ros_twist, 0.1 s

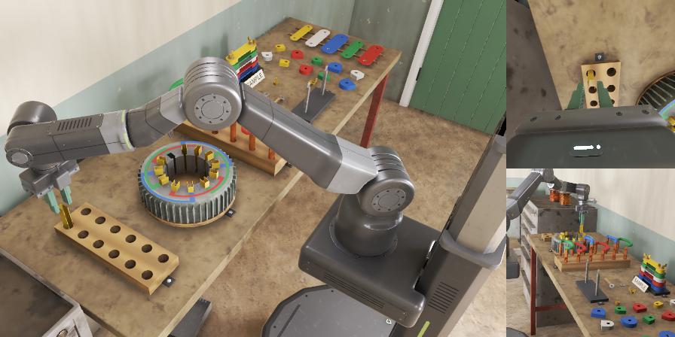R 661 392 110, 0 0 -100, 0 -100 0, 24. Base. Camera -65 776 891, 37 -64 -67, -84 -54 5

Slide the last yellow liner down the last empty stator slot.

twist: {linear: {x: 0.003, y: 0.001, z: -0.045}, angular: {x: 0.00, y: 0.00, z: 0.00}}
gripper: {position: 0.018}
cmd_vel: {linear: {x: 0.000, y: 0.000}, angular: {z: 0.00}}
